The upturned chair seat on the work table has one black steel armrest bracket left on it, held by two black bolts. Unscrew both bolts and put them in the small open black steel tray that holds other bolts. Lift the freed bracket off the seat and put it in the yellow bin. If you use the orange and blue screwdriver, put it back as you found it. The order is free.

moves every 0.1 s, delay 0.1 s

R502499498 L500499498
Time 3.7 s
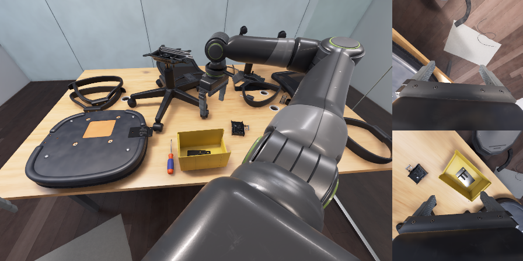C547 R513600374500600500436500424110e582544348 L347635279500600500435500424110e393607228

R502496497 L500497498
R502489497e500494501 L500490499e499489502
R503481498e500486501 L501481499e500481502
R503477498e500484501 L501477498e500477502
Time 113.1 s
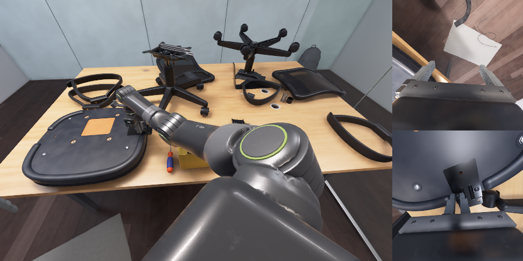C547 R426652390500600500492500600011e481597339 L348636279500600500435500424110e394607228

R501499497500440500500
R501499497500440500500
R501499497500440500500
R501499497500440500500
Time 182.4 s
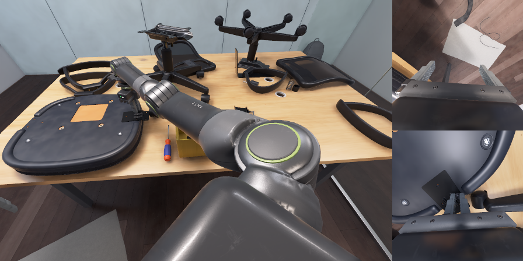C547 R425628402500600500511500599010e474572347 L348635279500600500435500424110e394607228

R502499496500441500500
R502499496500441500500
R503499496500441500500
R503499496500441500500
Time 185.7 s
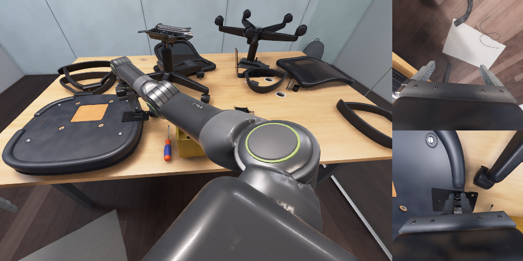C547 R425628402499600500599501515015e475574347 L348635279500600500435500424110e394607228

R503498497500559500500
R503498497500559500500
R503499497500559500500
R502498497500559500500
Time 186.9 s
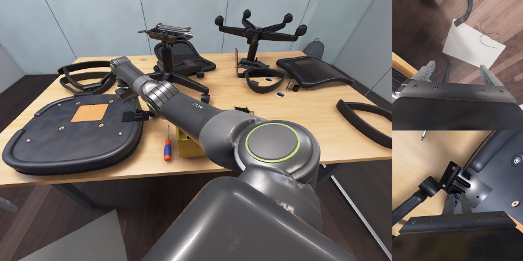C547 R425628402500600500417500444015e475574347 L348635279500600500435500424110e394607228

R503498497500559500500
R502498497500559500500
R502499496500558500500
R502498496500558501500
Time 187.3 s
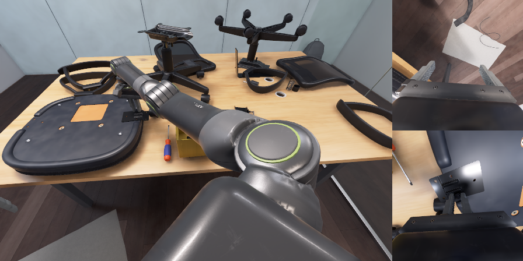C547 R425628402500600500404500529015e475572347 L348635279500600500435500424110e394607228

R503499497500559501500
R503499498500559500500
R502498497500559500500
R502498496500559500500
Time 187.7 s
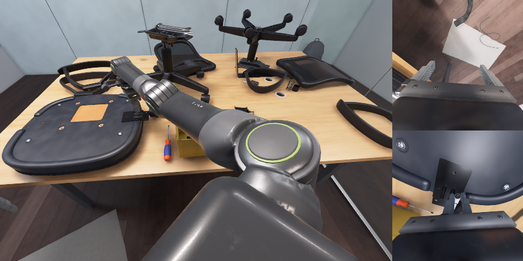C547 R425628402500600500463500593015e475572347 L348635279500600500435500424110e394607228

R503499496500559500500
R503499496501559500500
R503499497501554500485
R503500497500534501500
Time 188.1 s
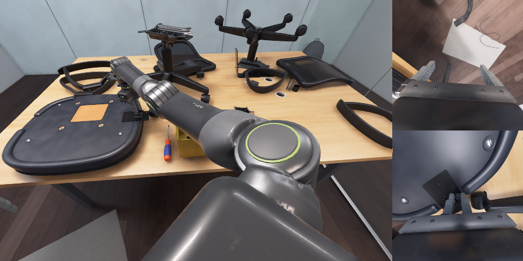C547 R425628402500600500547500588015e475573347 L348635279500600500435500424110e394607228

hold
R503499497500502500500
hold
hold
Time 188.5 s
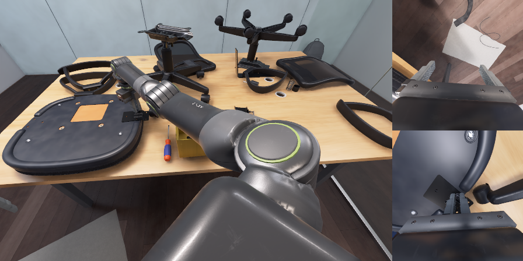C547 R425628402500600500557500583011e475573347 L348635279500600500435500424110e394607228

hold
hold
R503499497500475500500
R503499497500450500500
R503499497501442500500
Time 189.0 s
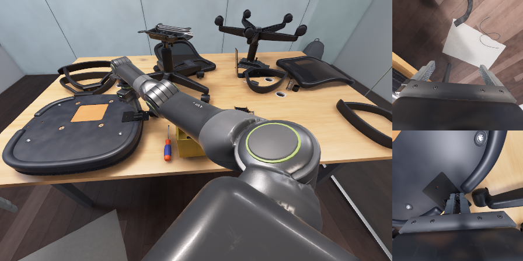C547 R425628402500600500522500597011e475572347 L348635279500600500435500424110e394607228

R502499496501441500500
R502499496500441500500
R502499496500441500500
R503499496500441500500
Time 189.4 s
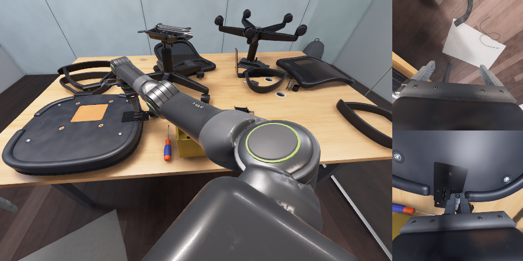C547 R425628402500600500438500578011e475573347 L348635279500600500435500424110e394607228

R503499496500441500500
R503499496500442500500
R503499496500442500500
R503499496500441500500
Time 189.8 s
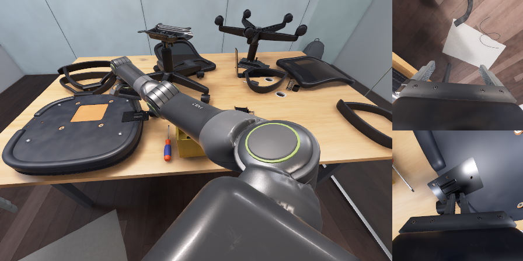C547 R425628402500600500401500490011e475573347 L348635279500600500435500424110e394607228

R503499496500441500500
R503499496500441500500
R503499496500441500500
R503499496500441500500
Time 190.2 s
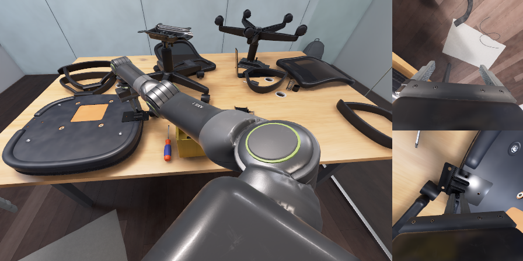C547 R425628402499600500437499422011e475573347 L348635279500600500435500424110e394607228

R503499496501442500500
R503499496501442500500
R503499496500441500500
R503499496500441499500
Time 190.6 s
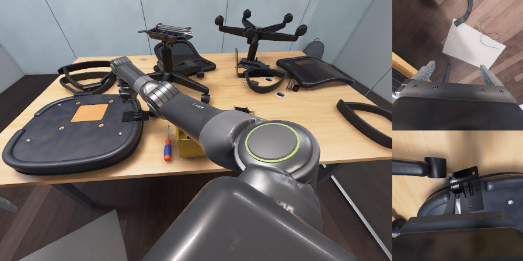C547 R425628402499600500521500402011e475573347 L348635279500600500435500424110e394607228

R503499496501441499500
R503499497500441500500
R503499497500441500500
R503499497501442500500
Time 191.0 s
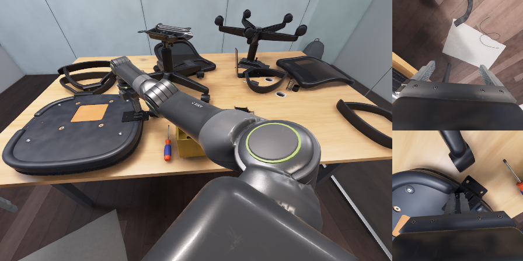C547 R425628402500600500590500456011e474572347 L348635279500600500435500424110e394607228

R503499497500442500510
R503499497500441500505
R503499497500445500500
R503499497500466500500
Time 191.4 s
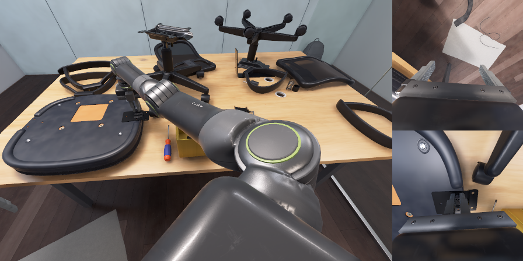C547 R425628402500600500592500540011e474572347 L348635279500600500435500424110e394607228

R503499497500488501500
hold
hold
hold
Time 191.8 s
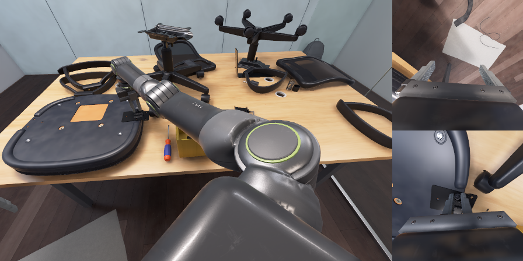C547 R425628402499600499587501549016e475573347 L348635279500600500435500424110e394607228

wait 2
R503498497501525500500
R503497497500550500500
R503498496500558500500
R502498496500558500500
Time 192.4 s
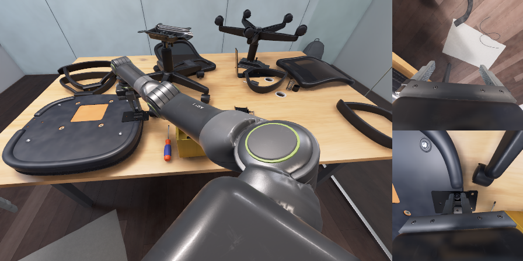C547 R425628402499600500600501503016e475574347 L348635279500600500435500424110e394607228

R502499496500559500500
R502498497500559500500
R502499497500559500500
R502498496500559500500
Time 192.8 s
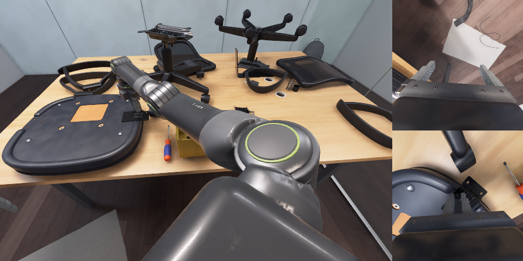C547 R425628402500600500565500424016e475573347 L348635279500600500435500424110e394607228

R503498496500558500500
R503499497500559500500
R503499497500559500500
R503498496500559501500
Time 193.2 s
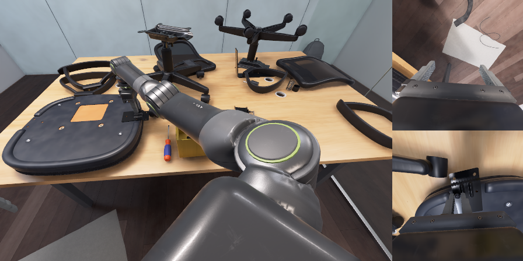C547 R425628402500600500481500402016e475572347 L348635279500600500435500424110e394607228

R503498496500559501500
R503499497500559500500
R502498497500558500500
R502499496500558500500
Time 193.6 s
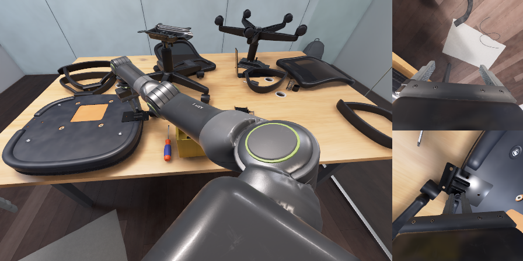C547 R425628402500600500407500463016e475573347 L348635279500600500435500424110e394607228

R503499496500559501500
R503498497500559501500
R503499497500559500500
R502498497500559500500
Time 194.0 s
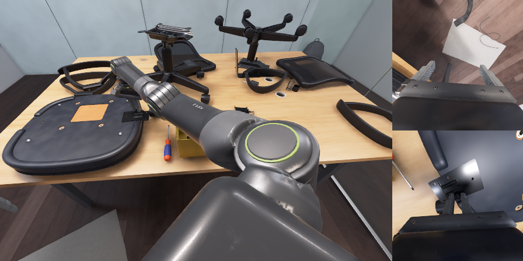C547 R425628402500600500408500539016e475573347 L348635279500600500435500424110e394607228

R502499496500559500500
R503498497500559501500
R502498497500559501500
R503499497500558500500
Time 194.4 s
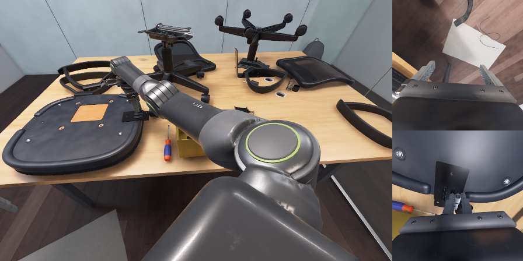C547 R425628402500600500474500597016e475573347 L348635279500600500435500424110e394607228

R502499497500558500500
R503500496500555500485
R503499497500534500500
R503500497500512500500
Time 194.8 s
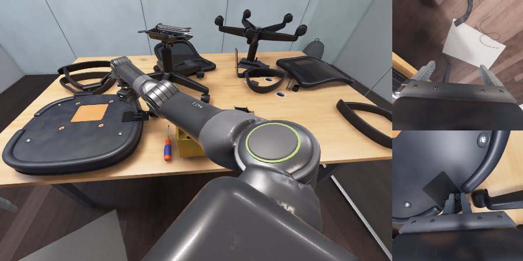C547 R425628402500600500553500585016e475572347 L348635279500600500435500424110e394607228

hold
hold
R502499497
hold
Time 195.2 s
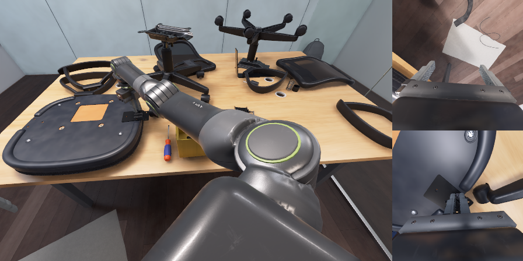C547 R425628402500600500556500583010e474572347 L348635279500600500435500424110e394607228

hold
R502499497501475500500
R503499497501450500500
R502499497500442501500
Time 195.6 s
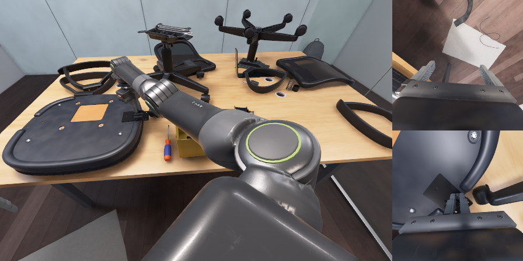C547 R425628402500600500533500594010e475573347 L348635279500600500435500424110e394607228

R502499496500441500500
R502499496500441500500
R502499496500441500500
R503499496500441500500
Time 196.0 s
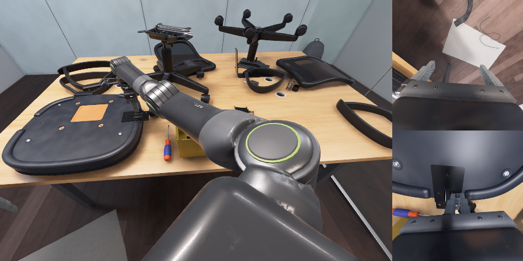C547 R425628402500600500438500578010e475573347 L348635279500600500435500424110e394607228

R503499496500441500500
R503499496500442500500
R503499496500442500500
R503499496500441500500
